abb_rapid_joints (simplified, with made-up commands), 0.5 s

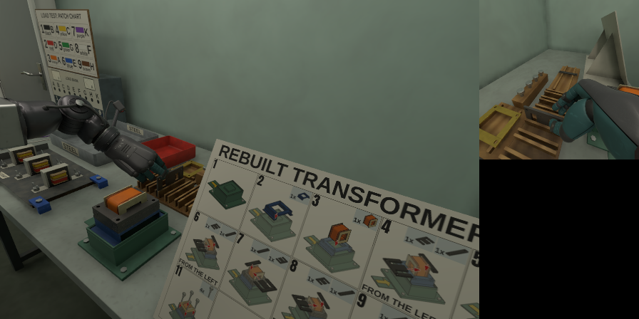R joints -1 86 141 -44 -60 117, 799 -98 84, 59 1 -81, 1 -100 0, 16, tips 15 32 122, 24 63 123, 6 63 122, -8 31 78, -18 32 70. Torso joints 633. Base. Camera 416 -563 402, 79 45 -42, 53 -84 8
MoveAbsJ [-1.0,85.9,141.2,-44.4,-59.5,117.2], v10, fine, tool0;
g_MoveTo 15.6;
Set_thumb [15.3,32.3,121.7];
Set_index [23.5,62.6,122.9];
Set_middle [6.4,63.1,122.5];
Set_ring [-8.4,31.2,78.5];
Set_little [-17.8,32.0,70.2];
Set_torso [633.0];
Set_base [0.0,0.0,0.0];

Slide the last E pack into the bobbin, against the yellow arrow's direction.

MoveAbsJ [-0.9,84.1,143.3,-45.1,-58.2,118.5], v50, fine, tool0;
g_MoveTo 16.4;
Set_thumb [15.5,32.0,122.0];
Set_index [23.5,63.3,122.8];
Set_middle [6.4,63.3,122.3];
Set_ring [-8.4,31.1,78.2];
Set_little [-17.4,32.9,70.1];
Set_base [-0.1,-0.1,0.0];
